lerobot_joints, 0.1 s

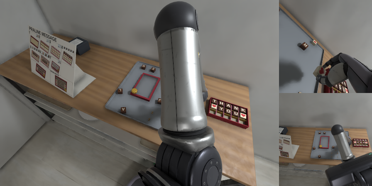R joints 137 27 -62 131 -4 37 38, 179 -547 881, 2 -18 -98, 8 -98 18, 14, tips 12 20 104, 12 56 105, 5 37 57, -8 35 51. Torso joints 760. Base. Head -46 52. Camera 103 -56 1426, 43 -44 -78, -72 -70 0
{"j1.pos": 136.6, "j2.pos": 27.1, "j3.pos": -61.8, "j4.pos": 130.7, "j5.pos": -4.2, "j6.pos": 36.9, "j7.pos": 38.2, "grip.pos": 18, "thumb_x.pos": 12.4, "thumb_y.pos": 19.5, "thumb_z.pos": 104.1, "index_x.pos": 12.3, "index_y.pos": 56.5, "index_z.pos": 105.2, "middle_x.pos": 5.4, "middle_y.pos": 36.5, "middle_z.pos": 57.0, "ring_x.pos": -8.0, "ring_y.pos": 34.8, "ring_z.pos": 50.6, "t1.pos": 759.6, "forward.pos": 0.0, "left.pos": 0.0, "turn_left.pos": 0.0, "pan.pos": -45.9, "tilt.pos": 51.6}

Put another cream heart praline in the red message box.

{"j1.pos": 132.2, "j2.pos": 29.1, "j3.pos": -64.5, "j4.pos": 128.0, "j5.pos": 8.3, "j6.pos": 29.5, "j7.pos": 42.5, "grip.pos": 0, "thumb_x.pos": 12.6, "thumb_y.pos": 24.6, "thumb_z.pos": 103.3, "index_x.pos": 12.8, "index_y.pos": 52.5, "index_z.pos": 103.6, "middle_x.pos": 5.3, "middle_y.pos": 36.5, "middle_z.pos": 57.5, "ring_x.pos": -8.0, "ring_y.pos": 34.9, "ring_z.pos": 50.5, "t1.pos": 759.6, "forward.pos": 0.0, "left.pos": 0.0, "turn_left.pos": 0.0, "pan.pos": -45.8, "tilt.pos": 51.6}
